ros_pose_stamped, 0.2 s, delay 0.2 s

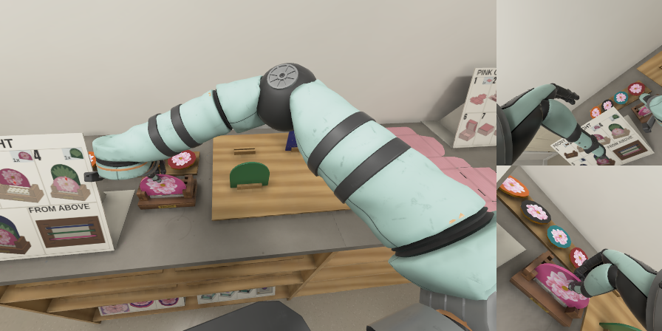R 516 85 116, 0 -1 -100, 97 -24 0, 0, tips 13 34 104, 18 46 105, 4 46 106. L 448 227 495, 0 0 -100, -100 0 0, 81, tips 13 10 103, 18 -89 104, 3 -90 105. Base. Head -18 42. Camera 120 -24 542, 64 -23 -74, -31 -95 3
right_pose: {position: {x: 0.5164, y: 0.0848, z: 0.1164}, orientation: {x: 0.786, y: 0.618, z: -0.003, w: 0.002}}
right_gripper: {position: 0.0000}
right_thumb: {thumb_x: 0.0130, thumb_y: 0.0337, thumb_z: 0.1045}
right_index: {index_x: 0.0182, index_y: 0.0458, index_z: 0.1046}
right_middle: {middle_x: 0.0042, middle_y: 0.0464, middle_z: 0.1056}
left_pose: {position: {x: 0.4478, y: 0.2272, z: 0.4952}, orientation: {x: 0.708, y: -0.707, z: 0.000, w: 0.000}}
left_gripper: {position: 0.0806}
left_thumb: {thumb_x: 0.0127, thumb_y: 0.0103, thumb_z: 0.1033}
left_index: {index_x: 0.0178, index_y: -0.0890, index_z: 0.1043}
left_middle: {middle_x: 0.0034, middle_y: -0.0895, middle_z: 0.1052}
base: {forward: 0.0000, left: 0.0000, turn_left: 0.000}
head: {pan: -0.317, tilt: 0.737}

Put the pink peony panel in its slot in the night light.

right_pose: {position: {x: 0.5167, y: 0.0839, z: 0.1244}, orientation: {x: 0.786, y: 0.618, z: -0.004, w: 0.002}}
right_thumb: {thumb_x: 0.0134, thumb_y: 0.0328, thumb_z: 0.1045}
right_index: {index_x: 0.0181, index_y: 0.0458, index_z: 0.1046}
right_middle: {middle_x: 0.0042, middle_y: 0.0465, middle_z: 0.1057}
left_pose: {position: {x: 0.4479, y: 0.2272, z: 0.4951}, orientation: {x: 0.708, y: -0.707, z: 0.000, w: 0.000}}
base: {forward: 0.0001, left: 0.0001, turn_left: 0.000}
head: {pan: -0.316, tilt: 0.736}
